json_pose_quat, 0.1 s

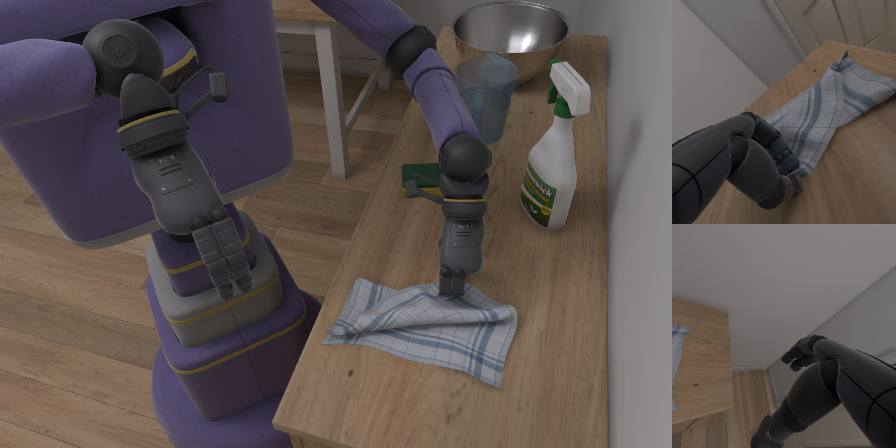R 503 0 1093, 0 0 -100, 100 0 0, 83, tips 17 -11 104, 26 92 107, 7 92 107. L 488 314 815, 3 -1 -100, -84 54 -3, 4, tips 17 -18 105, 26 -37 103, 7 -37 103. Camera 913 -23 1492, -67 25 -70, 44 89 -9
{"right": {"position": [0.503, 0.000, 1.093], "rotation": [0.000, 0.708, 0.707, 0.000], "gripper": 0.083, "thumb": [0.017, -0.011, 0.104], "index": [0.026, 0.092, 0.107], "middle": [0.007, 0.092, 0.107]}, "left": {"position": [0.488, 0.314, 0.815], "rotation": [0.010, -0.479, 0.878, -0.009], "gripper": 0.004, "thumb": [0.017, -0.018, 0.105], "index": [0.026, -0.037, 0.103], "middle": [0.007, -0.037, 0.103]}}

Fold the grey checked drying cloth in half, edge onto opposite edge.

{"right": {"position": [0.504, 0.000, 1.093]}, "left": {"position": [0.494, 0.308, 0.837], "rotation": [0.012, -0.479, 0.878, -0.012], "gripper": 0.000, "thumb": [0.019, -0.044, 0.097], "index": [0.026, -0.024, 0.095], "middle": [0.007, -0.032, 0.101]}}
